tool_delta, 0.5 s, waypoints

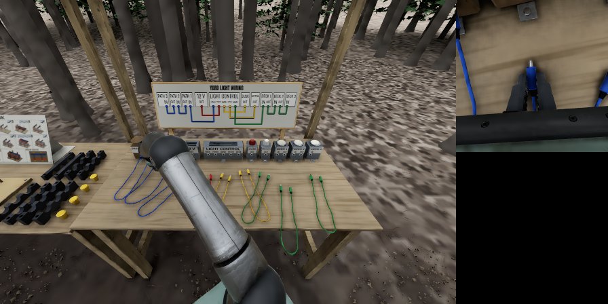R -345 650 651, 4 93 37, 99 0 -11, 11. Head -33 39. Camera 665, 0 63 78, 100 0 0

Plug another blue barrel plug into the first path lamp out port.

R545491480503500493489 E499500
